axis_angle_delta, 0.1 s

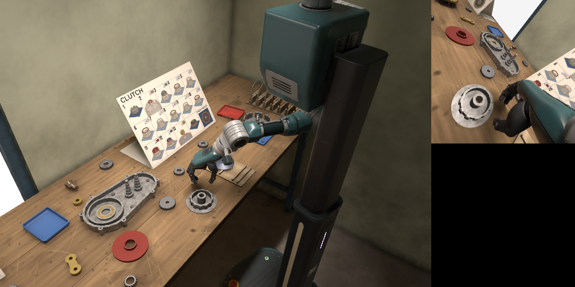R 240 196 55, 0 0 -100, 71 71 0, 38, tips 15 20 124, 23 73 125, 6 74 125, -10 40 66, -22 39 60. Base. Camera -428 712 861, 61 -52 -61, -64 -77 2

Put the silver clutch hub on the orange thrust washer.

position: -0.5 0.5 0.5; thumb: 0.0 0.0 0.1; index: 0.0 -0.1 0.0; middle: 0.0 0.0 0.0; ring: 0.0 0.0 -0.1; little: 0.0 0.0 0.0
